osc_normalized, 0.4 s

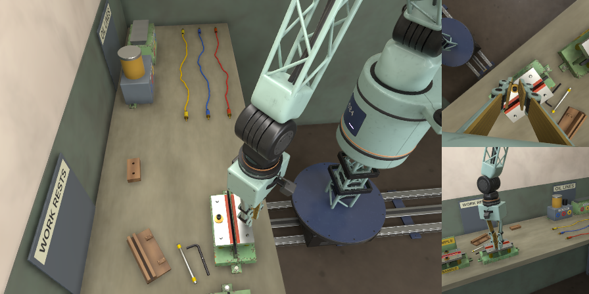R 599 404 99, 1 -1 -100, 73 69 0, 17. Base. Camera 718 784 849, -7 -64 -77, -99 10 0

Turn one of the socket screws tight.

[0.121, -0.120, 0.003, -0.006, 0.004, 0.038, 0.81, 0.000, 0.000, 0.000]
